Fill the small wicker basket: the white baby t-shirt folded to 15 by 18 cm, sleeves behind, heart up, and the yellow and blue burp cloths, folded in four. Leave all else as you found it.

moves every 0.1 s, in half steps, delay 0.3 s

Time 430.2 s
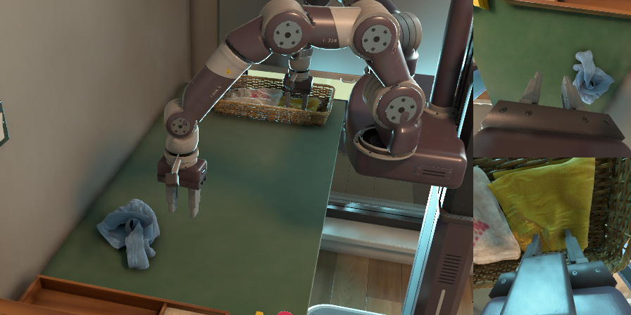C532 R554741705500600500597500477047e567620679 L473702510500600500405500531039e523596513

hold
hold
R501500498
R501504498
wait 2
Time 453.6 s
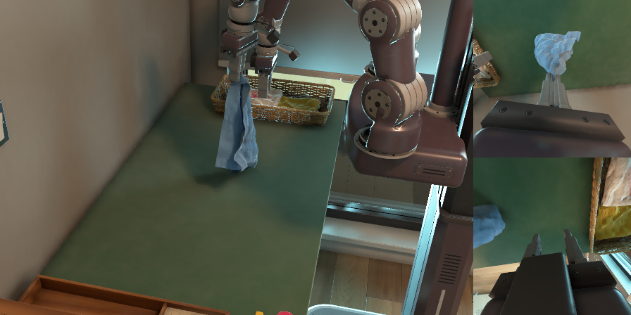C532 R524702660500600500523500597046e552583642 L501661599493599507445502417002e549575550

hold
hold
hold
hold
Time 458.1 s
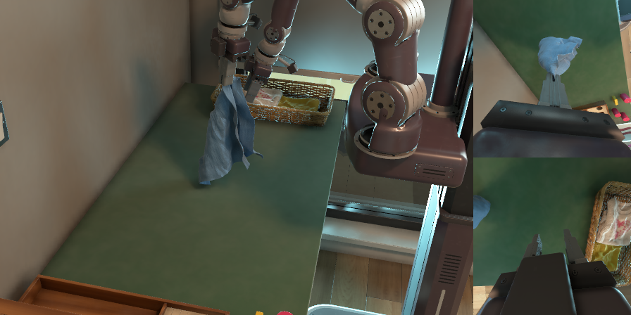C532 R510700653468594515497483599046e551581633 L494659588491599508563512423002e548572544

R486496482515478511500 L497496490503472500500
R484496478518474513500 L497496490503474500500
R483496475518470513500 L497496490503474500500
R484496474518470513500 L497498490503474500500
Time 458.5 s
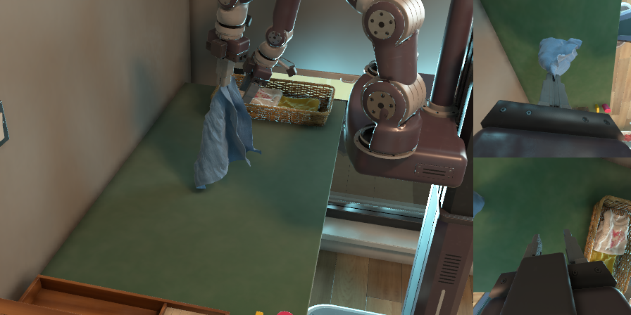C532 R508700651461591517488477597046e551582632 L493659586491599508580512442002e548572543

R486494472518472513500 L499498492503474500500
R490496470518472513500 L497496490504474498500
R491496469519474514500 L497496488504470498500
R495500466519474514500e478520486 L497496488504466498500e500502497
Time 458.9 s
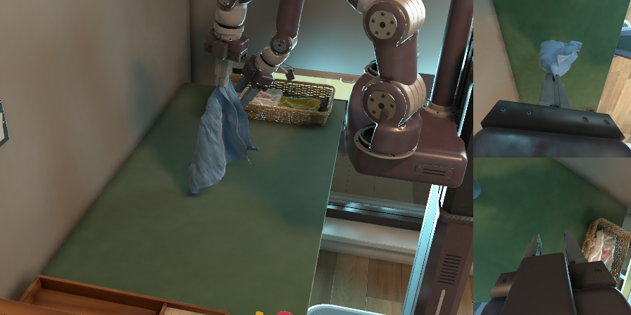C532 R504700646449584519472463589046e549583629 L492659584490599508590513459002e548572542

R496500468519474514500 L497496488504466498500
R498502469517474515500 L495496489504468498500
R499502467500478510500 L497496490501472498500
R502502470480480503500 L499496492501476498500
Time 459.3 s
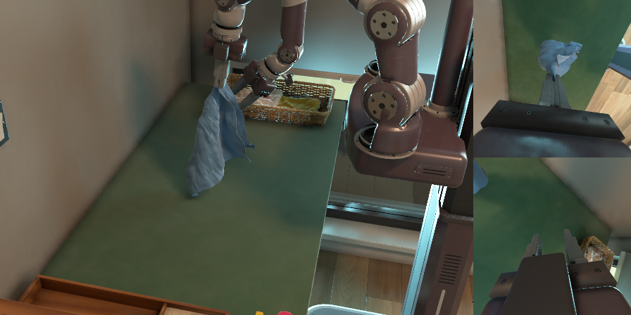C532 R501699641439577519461450577046e546587626 L491658583490599508597512477002e548572541

R506502472470480500500 L497496493503478500500
R507502473467480498500 L499496494503478500500
R507502473468480496500 L500496493503478500500
R510502473468480496500 L499498492503480500500
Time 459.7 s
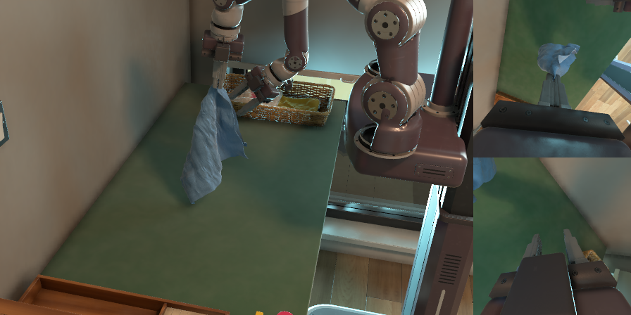C532 R501700633430571508451444567046e545590627 L490658580489599507599510502002e548572540

R512500474467482498500 L497498490501480498500
R512498474468482499500 L499496492501478498500
R509498474468480499500 L497496493503478500500
R510500473468480496500 L497498493503478500500
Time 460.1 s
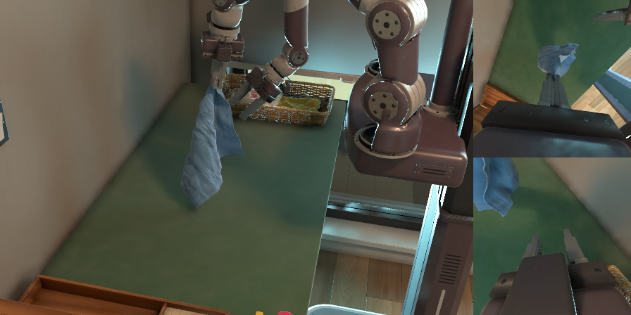C532 R502701627432571482441461571046e546591636 L489657579489599508598510518002e548571540

R512500474468482496500 L499498492503480500500
R510498475468482499500 L499496492503480500500
R512496474468480499500 L499496492503478500500
R512496474470480498500 L499496492501478498500
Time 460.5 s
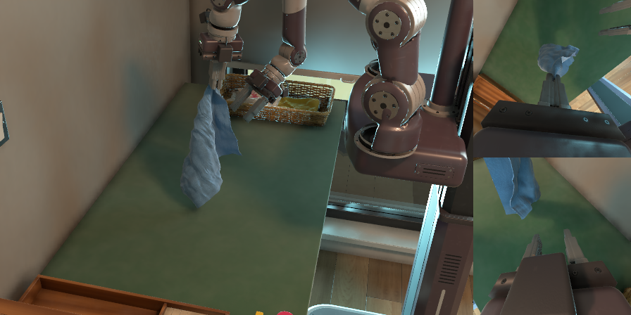C532 R504701622437564457431478569046e546595644 L488657578489599507594508534002e547571539

R510496480477486498500 L500498493501484498500
R508498486483490500500 L499498494501488498500
R506498492490494500500
R502498497
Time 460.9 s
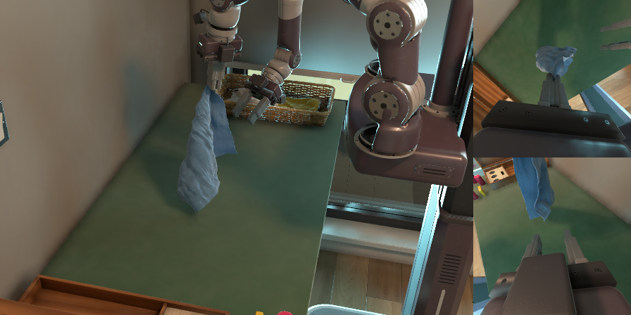C532 R506701616445553435421495562046e545601650 L487657577488599507587507548002e547571539

L502498497502500501500
hold
hold
hold
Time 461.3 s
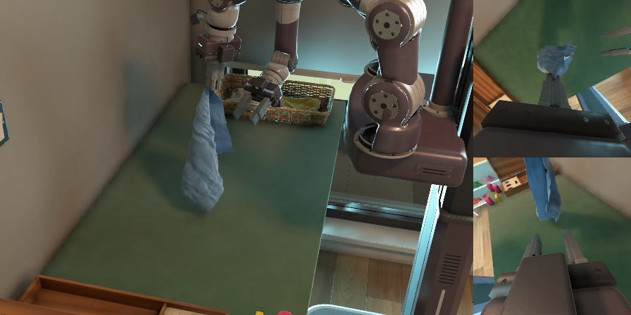C532 R507701615449547428419500558046e544605652 L487657576489599507585506553002e547571538

hold
hold
R501498496
hold
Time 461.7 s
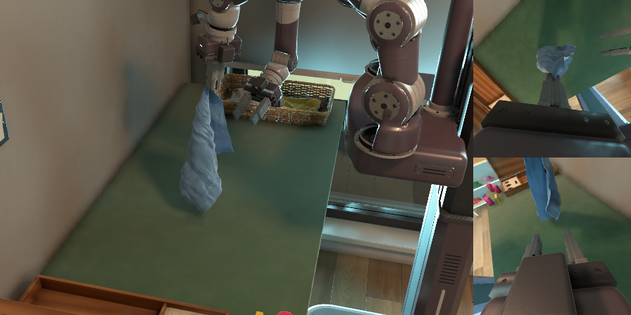C532 R507701615449547428419500558046e544605652 L487657576488599508585506553002e547571538

hold
hold
hold
hold
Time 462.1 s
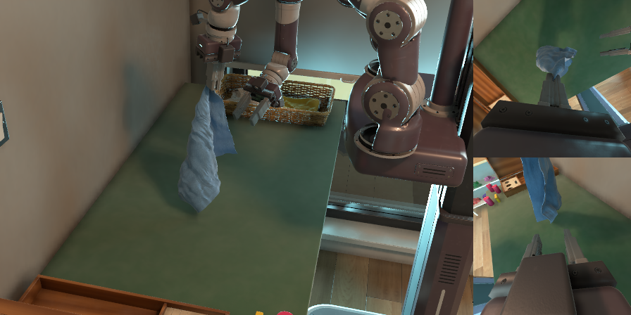C532 R506701614449547428419500558046e544605651 L487657576488599508585506552002e547571538

hold
hold
hold
hold
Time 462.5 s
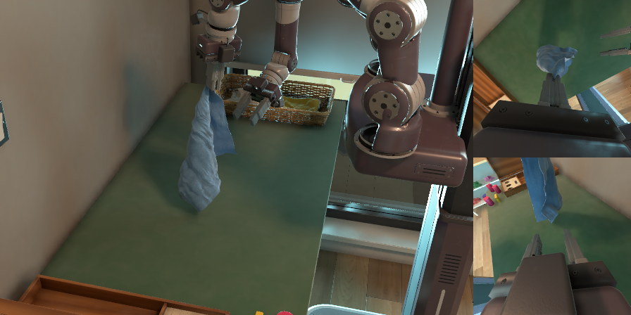C532 R506701614449547428419500558046e544605651 L487657576488599508585506552002e547571538

hold
hold
hold
hold
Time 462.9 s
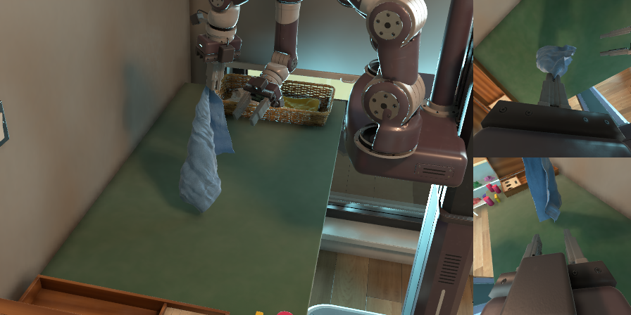C532 R506701614449547428419500558046e544605651 L487657576488599508585506552002e547571538

hold
hold
hold
hold
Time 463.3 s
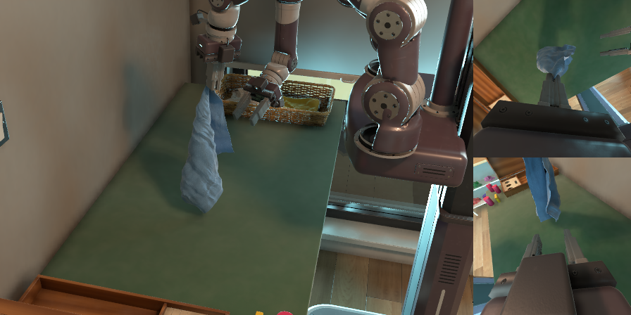C532 R506701614449547428419500558046e544605651 L487657576488599508585506552002e547571538

hold
hold
hold
hold
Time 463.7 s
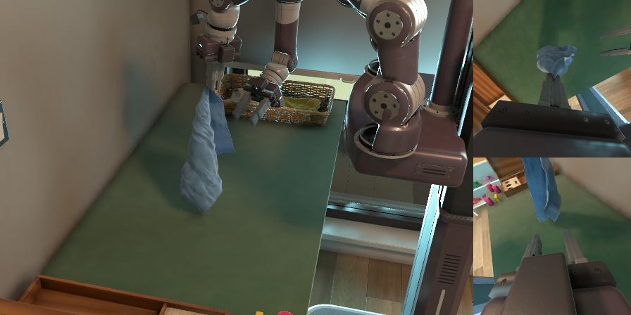C532 R506701614449547428419500558046e544605651 L487657576488599508585506552002e547571538

hold
hold
hold
R500500493503502507500
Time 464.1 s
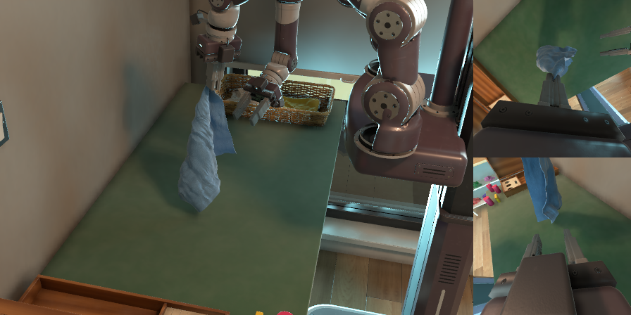C532 R506701614449547428419500558046e544605651 L487657576488599508585506552002e547571538

R498504486505506514497
R495508479509508519500
R493510475512510524500
R493510475513512527500
R495510476511512525500
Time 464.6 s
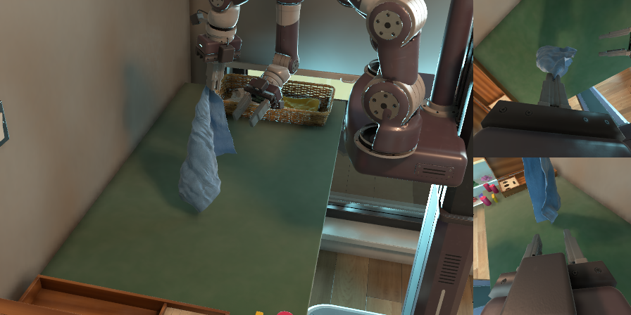C532 R506701613445546430420495560043e543606651 L487657576488599508585506552002e547571538

R496510475511512525500
R493508475511512525500
R493508475511512525500
R496508475512512524500
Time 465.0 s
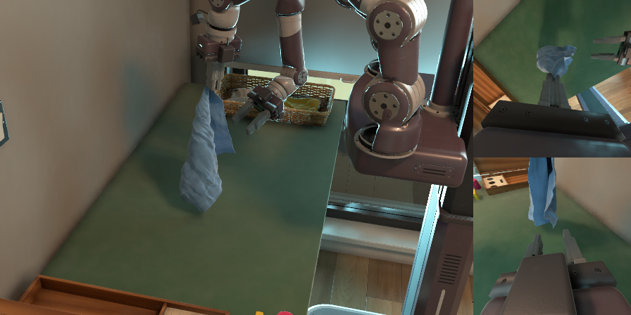C532 R504704608432540438427476564043e540611646 L487657576488599508585506552002e547571538

R498506479510510520500
R501504486507506515500
R500502493
R501500498500502503500
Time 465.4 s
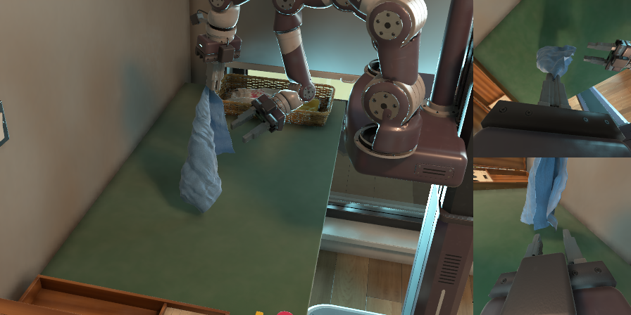C532 R503706603421532448439458567043e536620639 L487657576488599507585506552002e547571538

hold
hold
hold
R495500494
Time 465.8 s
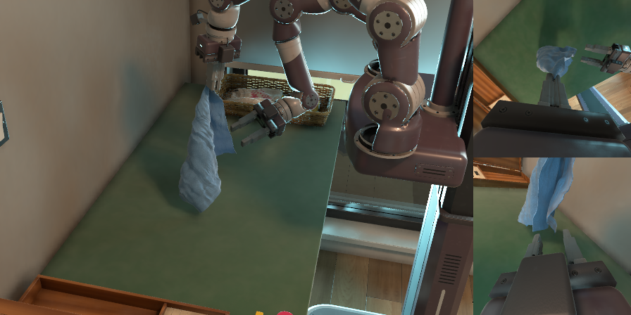C532 R502707601417528451444452567043e535624636 L487657576488599508585506552002e547571538

R487502488
R479506485
R475508484
R473508483
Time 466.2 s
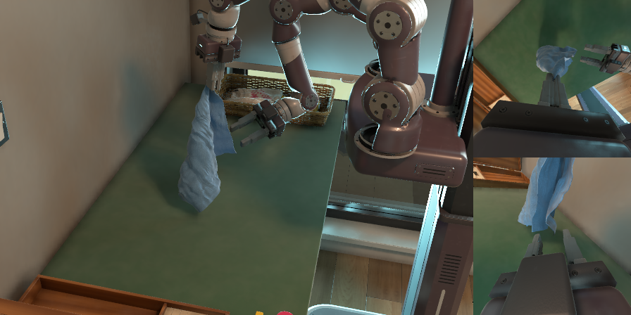C532 R501707601417528451444452568043e535624635 L487657576488599508585506552002e547571538

R474506481
R479504485 L503498500
R485504489
hold
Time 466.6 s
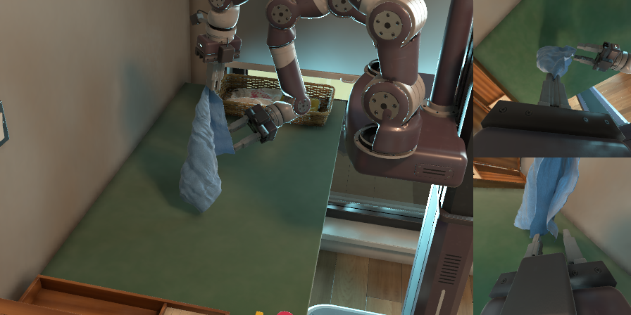C532 R496709598417528451444452567043e532625630 L487657576488599508585506552002e547571538

hold
hold
hold
hold
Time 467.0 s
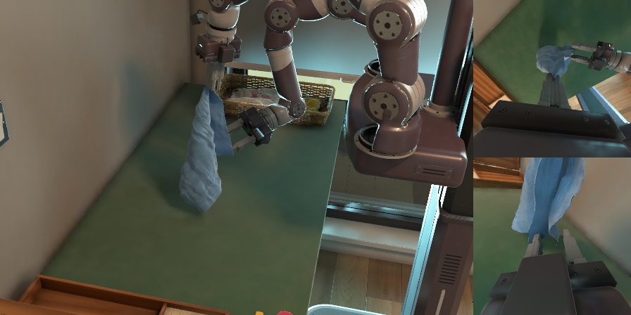C532 R493710596417528451444452568043e531626626 L487657576488599508585506552002e547571538

hold
hold
R503498500500500500485
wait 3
R500498500500500500486
hold
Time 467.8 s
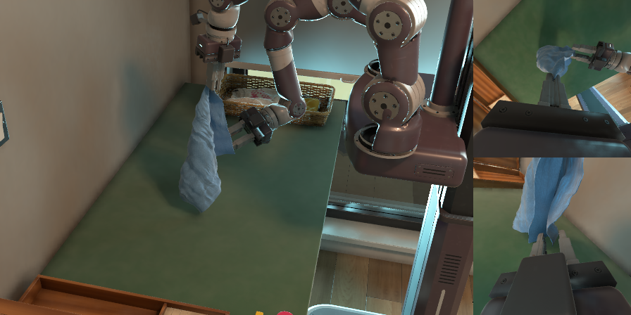C532 R493710596417528451444452568028e531626626 L487657576488599508585506552002e547571538

hold
hold
R503498500500500500486
hold
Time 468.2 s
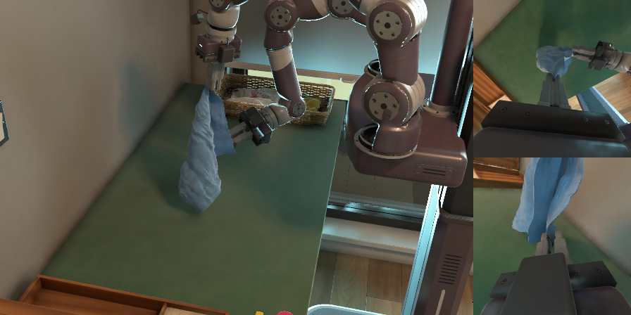C532 R493710596417528451444452568014e531626627 L487657576488599508585506552002e547571538

hold
hold
R501498498
hold
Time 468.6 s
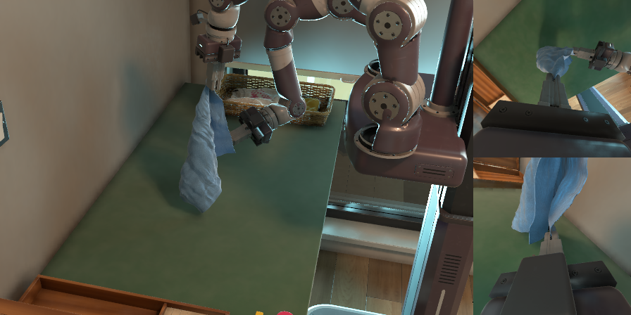C532 R493710596417528451444452568002e531626627 L487657576488599508585506552002e547571538

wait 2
R504494505507504497500 L508500496
R506488509516510495500 L513504492498502499500
R506482512521514491500 L518506489498506499500
R505480516525516489500 L522506486498506499500
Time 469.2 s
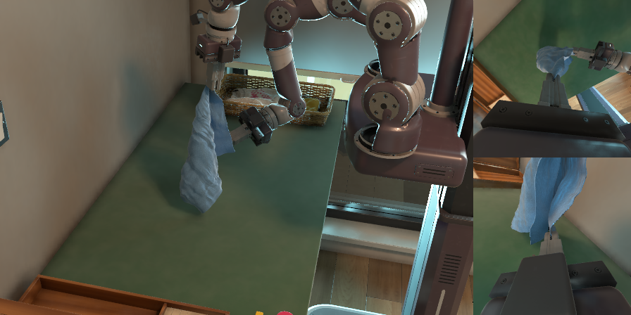C532 R493710596417528451444452568002e531625627 L487657576488599508585506552002e547571538

R506478519528518488500 L522506486498506499500
R508478520529520487500 L523506489498506499500
R506478522529520487500 L524508488498506499500
R506476522529520487500 L522508486498508499500
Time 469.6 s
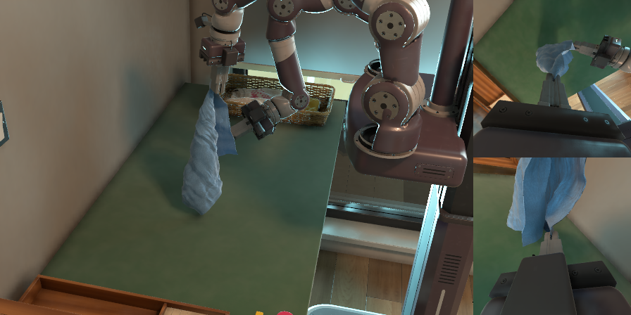C532 R493707599416539464447446565002e532616622 L490658574489599507587506550002e549570537

R510476520529516487500 L522508486498508499500
R513476517527512483500 L525508486497506498500
R517474510524502478500 L531510485497508498500
R524474505520492475500 L533512482498510496500
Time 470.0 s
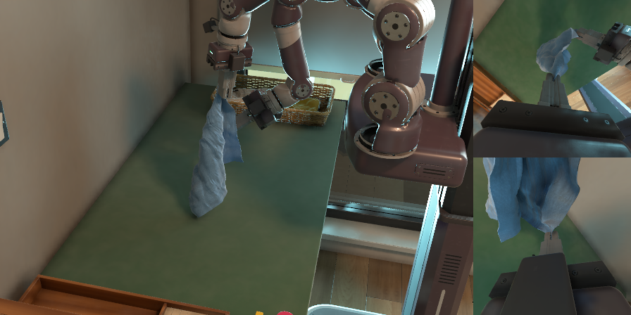C532 R495702604417553485450437560002e535603612 L495660571490599506589506545002e551569536

R525474503517486473500 L533512482498510496500
R525474503517486470500 L533512482497510498500
R526472504517484470500 L536512481497510498500
R526472504516484472500 L535512483498510499500
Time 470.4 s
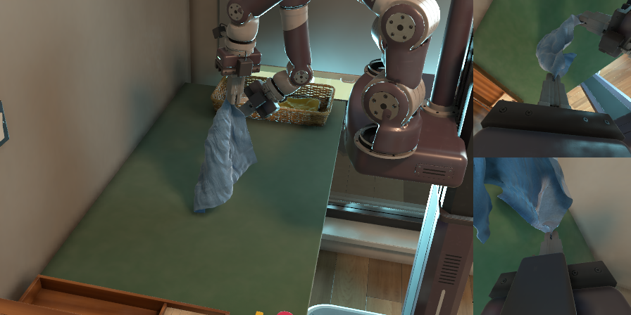C532 R498697606425566497441436549002e541590608 L500663568492600505592505539002e554568534

R526472504514482471500 L533512482500510497500
R525474503512482469500 L533512482498510496500
R526472504512482469500 L533512482497510498500
R528472503511480471500 L533512482497510498500
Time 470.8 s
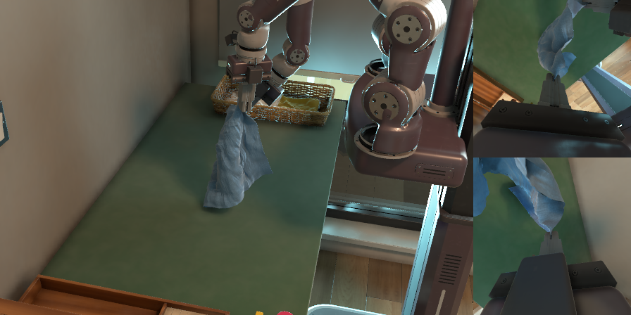C532 R504692607441581498424445534002e550577608 L507666564494600504594504532002e558567532

R528472503510480470500 L533512482498510496500
R526472504510480470500 L533512482498510496500
R528470506508480469500 L533512482498510499500
R528470506505478469500 L534512480497510498500
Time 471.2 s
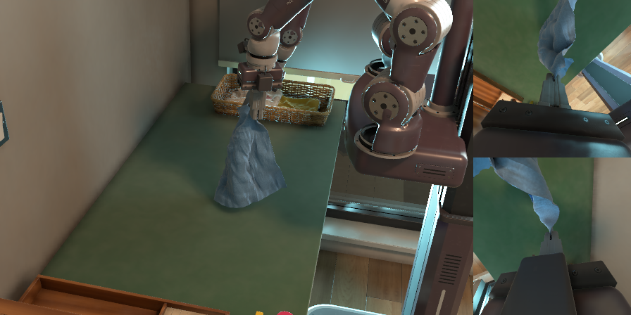C532 R509686608460592499410461518002e558568609 L514669560496600502597503525002e561567530

R526470504504478471500 L533512482498510496500
R526470504504480471500 L532510484498510496500
R522476504503482475500 L527508487498508499500
R516484502503488482500 L520506490498506499500
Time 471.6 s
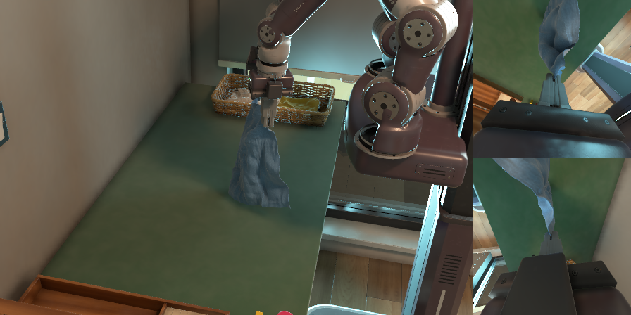C532 R515680609481598499402481502002e563564609 L521672556498600501598502518002e564566529

R509490501501494491500 L512504494
hold
hold
hold
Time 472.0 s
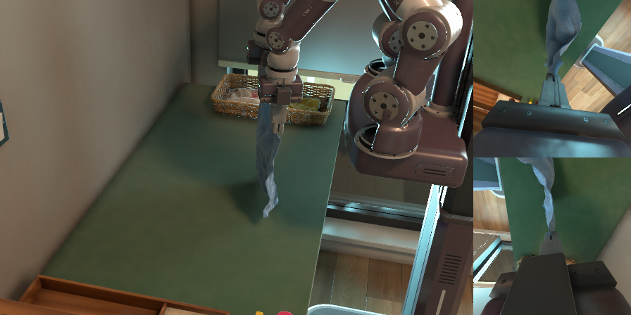C532 R520675609499600500401499490002e564563609 L526674554500600500599500512002e566566527

hold
hold
L502498501
hold
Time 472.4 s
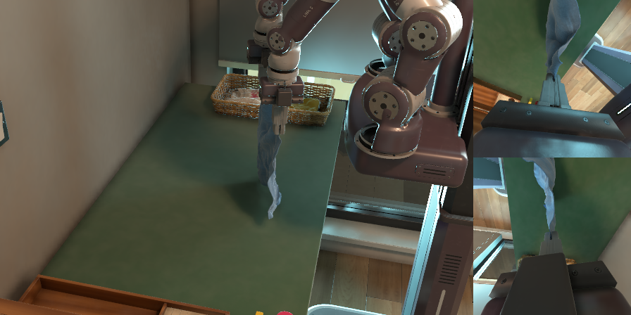C532 R520674609500600500401500489002e564563609 L526674553500600500599500512002e566566527

hold
hold
hold
hold
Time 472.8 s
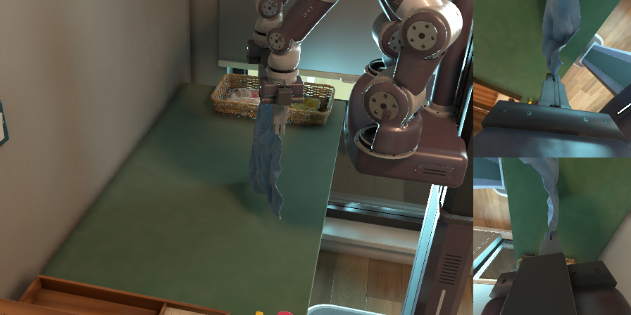C532 R520674609500600500401500489002e564563609 L526674554500600500599500512002e566566528

hold
hold
hold
hold
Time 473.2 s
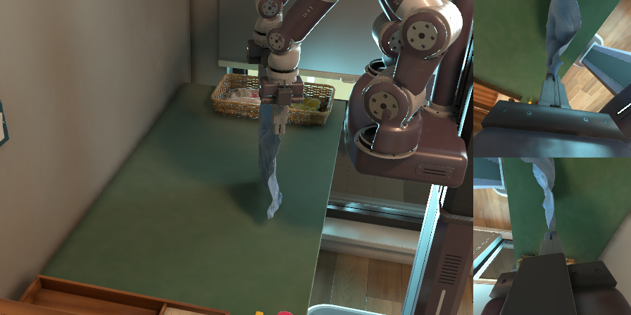C532 R520674609500600500401500489002e564563609 L526674554500600500599500512002e566566528

hold
hold
hold
hold
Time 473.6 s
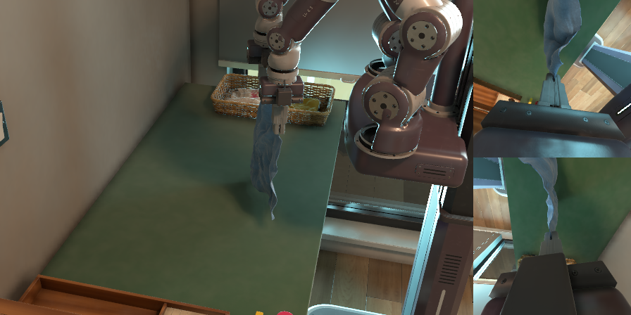C532 R520674609500600500401500489002e564563609 L526674554500600500599500512002e566566528

hold
hold
hold
hold
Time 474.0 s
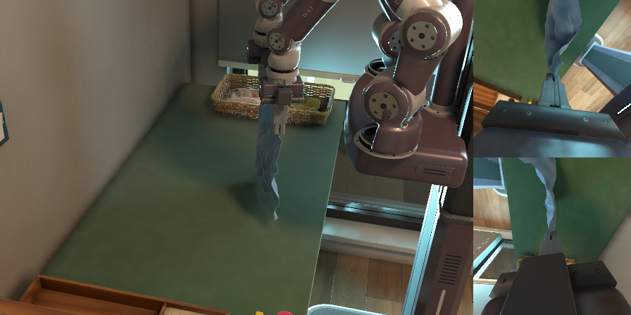C532 R520674609500600500401500489002e564563609 L526674554500600500599500512002e566566528

hold
hold
hold
hold
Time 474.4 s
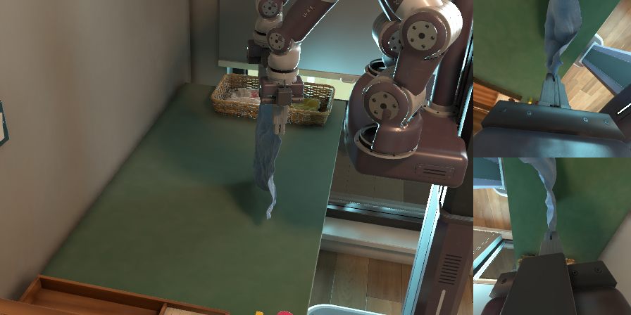C532 R520674609500600500401500489002e564563609 L526674554500600500599500512002e566566528

hold
hold
hold
hold
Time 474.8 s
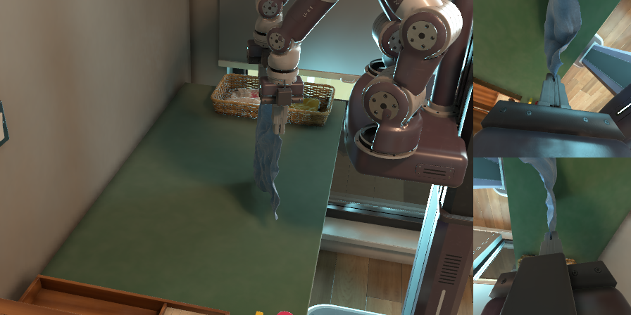C532 R520674609500600500401500489002e564563609 L526674554500600500599500512002e566566528

hold
hold
hold
hold
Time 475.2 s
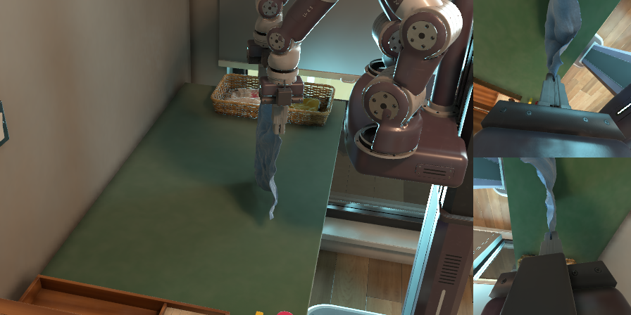C532 R520674609500600500401500489002e564563609 L526674554500600500599500512002e566566528

hold
hold
hold
hold
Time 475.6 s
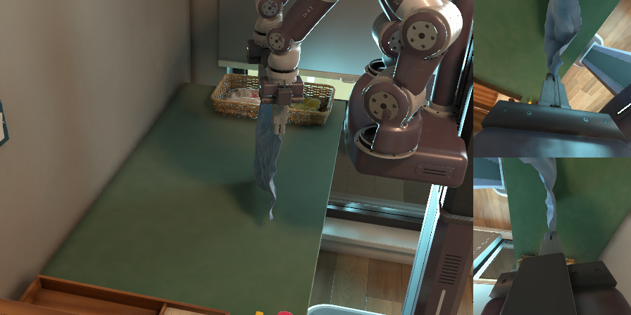C532 R520674609500600500401500489002e564563609 L526674554500600500599500512002e566566528

hold
hold
hold
hold
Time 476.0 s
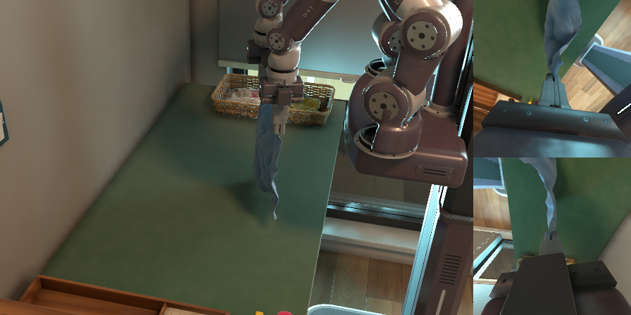C532 R520674609500600500401500489002e564563609 L526674554500600500599500512002e566566528

hold
hold
hold
R500498503 L501500496
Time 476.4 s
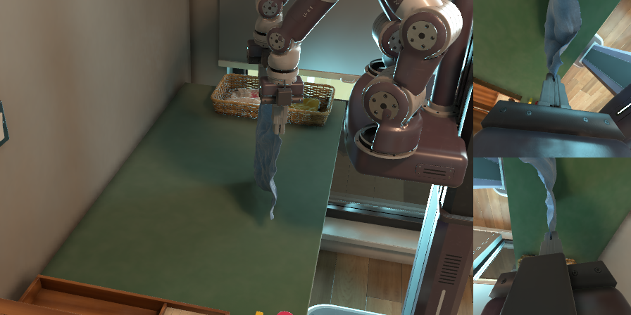C532 R520674609500600500401500489002e564563609 L526674554500600500599500512002e566566528

R497498508 L500498490
R496498512e498502503 L501498486e497492498
R495498514 L499498484e495492496
R496500512 L499500487e495494496
R499500509e495502504 L500498490e494494501
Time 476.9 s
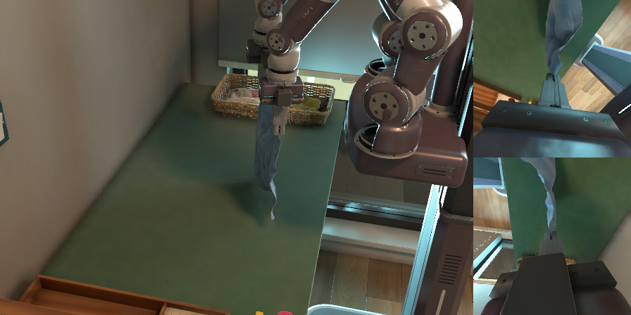C532 R519674610500600500401500489002e564563610 L526674553500600500599500512002e566566527

R499498504
hold
hold
hold
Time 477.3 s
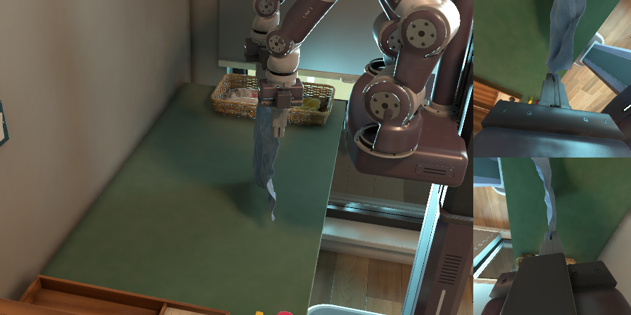C532 R518675613500600500401500489002e563564611 L526674550500600500599500512002e565564527

hold
hold
hold
hold
